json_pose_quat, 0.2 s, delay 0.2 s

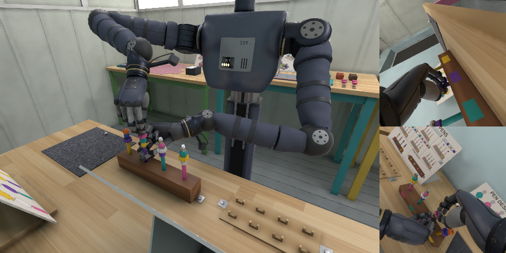R 504 -149 151, 5 4 -100, 94 34 6, 5, tips 15 38 124, 24 58 125, 6 57 125, -10 40 63, -21 39 57. L 517 -143 65, 96 -12 -26, 12 99 0, 0, tips 14 -41 123, 23 -54 125, 6 -48 123, -10 -43 56, -22 -42 51. Base. Camera 885 204 407, -79 -41 -46, -45 89 -3
{"right": {"position": [0.504, -0.149, 0.151], "rotation": [0.010, 0.575, 0.817, 0.032], "gripper": 0.005, "thumb": [0.015, 0.038, 0.124], "index": [0.024, 0.058, 0.125], "middle": [0.006, 0.057, 0.125], "ring": [-0.010, 0.040, 0.063], "little": [-0.021, 0.039, 0.057]}, "left": {"position": [0.517, -0.143, 0.065], "rotation": [0.607, 0.047, 0.792, -0.037], "gripper": 0.000, "thumb": [0.014, -0.041, 0.123], "index": [0.023, -0.054, 0.125], "middle": [0.006, -0.048, 0.123], "ring": [-0.010, -0.043, 0.056], "little": [-0.022, -0.042, 0.051]}, "base": [0.000, 0.000, 0.000]}

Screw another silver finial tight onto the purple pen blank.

{"right": {"position": [0.503, -0.147, 0.153], "rotation": [-0.004, 0.859, 0.511, 0.035], "gripper": 0.000, "thumb": [0.017, 0.050, 0.120], "index": [0.022, 0.051, 0.123], "middle": [0.005, 0.052, 0.123], "ring": [-0.010, 0.040, 0.059], "little": [-0.020, 0.039, 0.054]}, "left": {"position": [0.507, -0.144, 0.065], "rotation": [0.606, 0.051, 0.793, -0.039], "thumb": [0.018, -0.072, 0.107], "index": [0.018, -0.028, 0.109], "middle": [0.004, -0.037, 0.115]}}
